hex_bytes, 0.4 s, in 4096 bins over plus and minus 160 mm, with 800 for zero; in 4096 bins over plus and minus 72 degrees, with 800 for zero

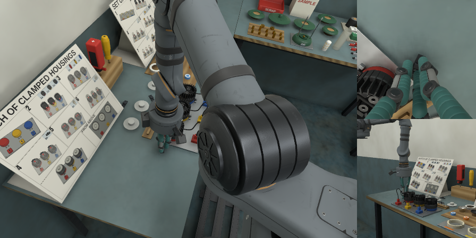R 14 697 431, 0 100 0, -27 0 -96, 12. Base. Camera 1521, 8 78 62, 99 -10 0

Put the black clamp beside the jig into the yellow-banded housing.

80C7754FA8008058A1FAC800800800
